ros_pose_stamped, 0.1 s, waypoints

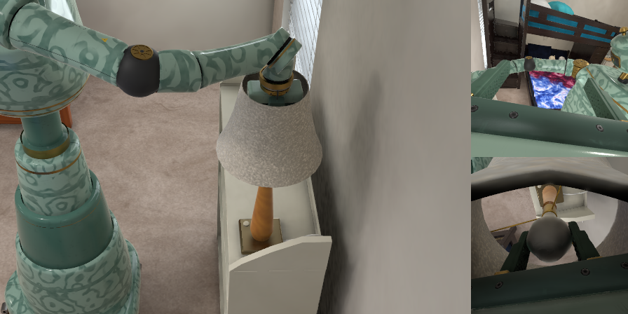R 567 -250 378, 0 0 -100, 100 3 0, 55. L 387 115 873, -32 -94 -7, -95 32 2, 110. Camera 407 -1314 1339, 6 71 -70, 100 -5 3
right_pose: {position: {x: 0.5669, y: -0.2501, z: 0.3783}, orientation: {x: -0.697, y: -0.717, z: 0.000, w: 0.002}}
right_gripper: {position: 0.0550}
left_pose: {position: {x: 0.3873, y: 0.1146, z: 0.8733}, orientation: {x: 0.432, y: -0.590, z: 0.391, w: 0.559}}
left_gripper: {position: 0.1100}

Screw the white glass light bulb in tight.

right_pose: {position: {x: 0.5666, y: -0.2501, z: 0.3773}, orientation: {x: -0.696, y: -0.718, z: 0.001, w: 0.003}}
right_gripper: {position: 0.0660}
left_pose: {position: {x: 0.3883, y: 0.1144, z: 0.8728}, orientation: {x: 0.432, y: -0.590, z: 0.391, w: 0.559}}
